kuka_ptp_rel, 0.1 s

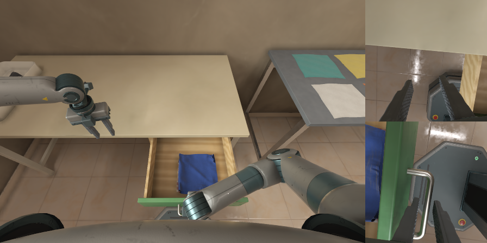R joints 38 20 -111 127 -152 94 24, 188 -43 700, 0 0 -100, -100 -1 0, 27. L joints 91 61 -114 123 -103 71 -102, 473 334 912, 0 0 -100, 24 -97 0, 51. Torso joints 786. Base. Head 0 55. Camera 127 2 1500, 57 0 -82, 0 -100 0

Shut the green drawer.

; hold
